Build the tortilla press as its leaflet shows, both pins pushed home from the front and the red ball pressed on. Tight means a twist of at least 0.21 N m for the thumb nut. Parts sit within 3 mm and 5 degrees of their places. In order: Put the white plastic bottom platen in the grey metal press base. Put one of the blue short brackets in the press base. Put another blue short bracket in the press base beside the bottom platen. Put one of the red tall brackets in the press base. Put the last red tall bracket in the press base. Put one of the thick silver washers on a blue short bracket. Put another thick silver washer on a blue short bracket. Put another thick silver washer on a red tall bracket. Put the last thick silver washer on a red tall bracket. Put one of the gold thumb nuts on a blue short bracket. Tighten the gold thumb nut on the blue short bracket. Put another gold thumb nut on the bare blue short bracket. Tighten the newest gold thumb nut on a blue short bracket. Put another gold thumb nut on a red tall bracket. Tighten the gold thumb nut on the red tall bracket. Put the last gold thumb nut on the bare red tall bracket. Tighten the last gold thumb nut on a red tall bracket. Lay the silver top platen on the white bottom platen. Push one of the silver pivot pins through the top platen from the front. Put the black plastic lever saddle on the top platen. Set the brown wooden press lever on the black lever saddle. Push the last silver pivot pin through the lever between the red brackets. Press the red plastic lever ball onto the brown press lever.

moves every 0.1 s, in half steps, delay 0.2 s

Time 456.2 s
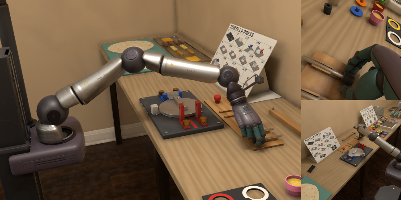C523 R583667541520598505524501403028t515525624i524568625m506569625r490540566l478539560e479603587

Rt500504500i500495500m500495500
Rt500504500i500495500m500495500
Rt500499500i499500500m500495500
Rt500504499i499497499m500499499l501500499
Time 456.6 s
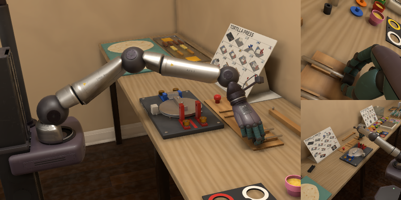C523 R583667540520598505524500403019t515529625i524563626m506564625r490540566l478539560e479603587

Rt501512497i499494498m500496498r500500498l501500497
Rt501519494i499491497m500494497r500500497
Rt501519494i499490497m499493497r500500497l501500497
Rt501519494m499492497r500500497l501500497
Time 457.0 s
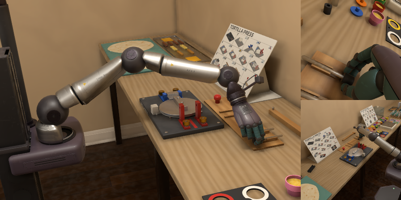C523 R583667540520598505524501403017t515530624i524562626m506562625r490540565l479539558e479603587

Ri498489497m499491497r500500497
Rr500500497l500500498
Rt502518494r500500497l500500498
hold
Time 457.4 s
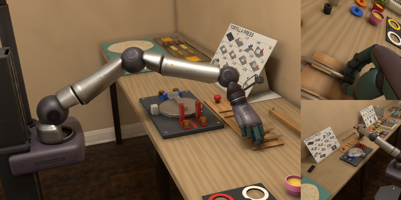C523 R583667540520598505524500403016t515531624i524562626m506562625r490540561l479539555e479603587

R497496499r500501498l500501498
R497478499
R498454501
R493420504r499501499l500501499
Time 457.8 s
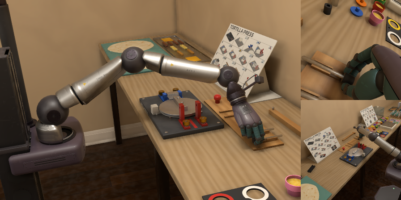C523 R583667540520598505524501403016t515531624i523562626m506562625r490540558l479540553e479603587

R484396512
R460386530
R433390552501498497500m500492496r500501499l500501499e431424549
R406412574
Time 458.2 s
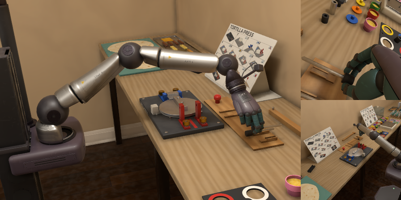C523 R582653542520598505524500403016t515531624i523562626m506562625r490541557l478541552e476598586

R388440589
R378468597
R375486599500500500500
R375496599
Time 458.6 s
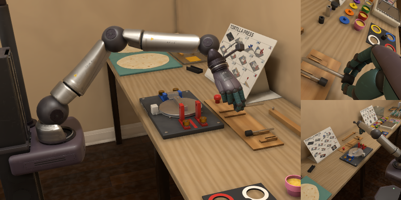C523 R566639555521598506525500403016t515530624i523562626m506562625r490542556l478542551e462584597

R373500600
R373500600500498500500
R373500600
R375500599
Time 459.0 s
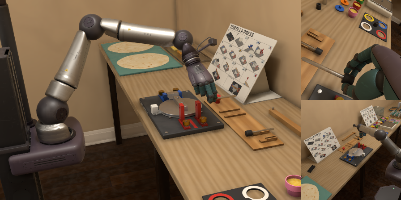C523 R545638572522597506526500403016t515530624i523562626m506562625r490542556l478542551e440574607

R375500599500500500500
R375500599
R375500599
R375500599500500500500
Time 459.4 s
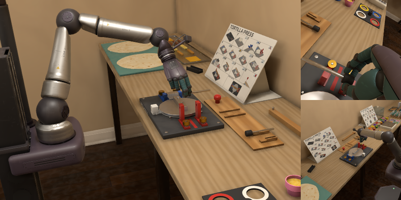C523 R521638592522597506527500404016t515531624i523562626m506562625r490542556l478542551e413567611

R375500599e395496493
R373500600502500499500
R374500602
R375506599
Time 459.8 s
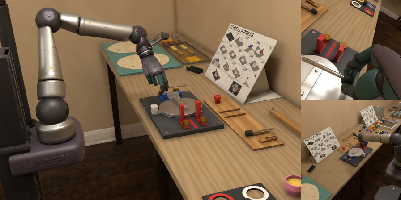C523 R502638607523597507527500404016t515531624i523562626m506562625r490542556l478542551e399566610

R380516596500498500500
R402550579
R429582557
R461600529500500500500
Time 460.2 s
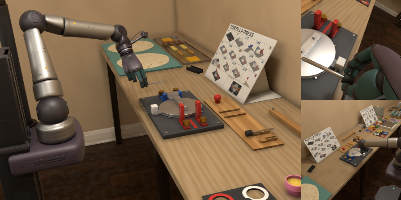C523 R481640624523597507527501404016t515530624i523562626m506562625r490542556l478542551e384567608

R482594513
R495574503
R499554498
R499530498
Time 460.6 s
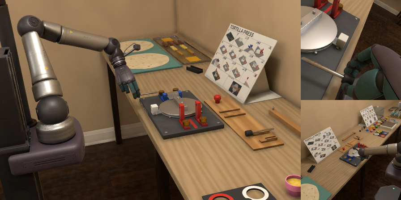C523 R474656630524597507528500404016t515530624i523562626m506562625r490542556l478542551e379572614

hold
R499502498
hold
hold
